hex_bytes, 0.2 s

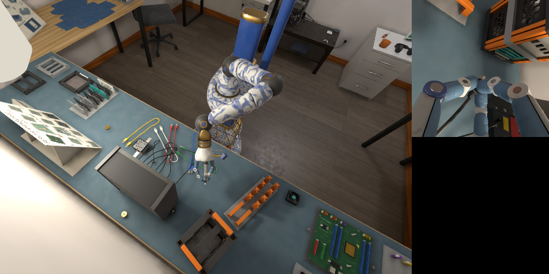R 53 823 285, 7 68 -73, -83 -37 -42, 3, tips 0 -12 146, 3 1 142, -11 8 146. Base. Camera 953, 6 85 52, 100 -7 0

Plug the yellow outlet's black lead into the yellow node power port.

7469966D56B474D955FFF800800800800800800800800800800800800
